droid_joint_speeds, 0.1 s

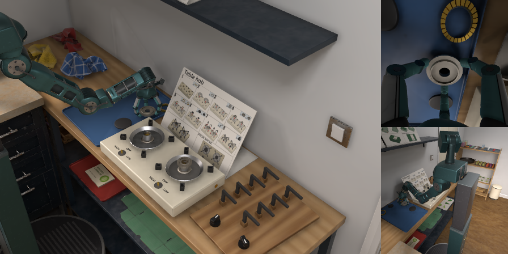R joints 15 37 71 39 -94 113, 590 -66 26, 0 0 -100, -50 -87 0, 70, tips 0 -43 152, 38 22 152, -38 22 152. Torso joints 689. Base. Camera -404 -1516 1343, 51 59 -63, 76 -66 0

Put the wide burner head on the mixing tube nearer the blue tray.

[0.01, 0.03, 0.34, 0.00, -0.24, 0.28, 0.62, 0.000, 0.000, 0.000, 0.000, 0.000, 0.000, 0.000, 0.000, 0.000, 0.000, 0.000, 0.000, 0.00]
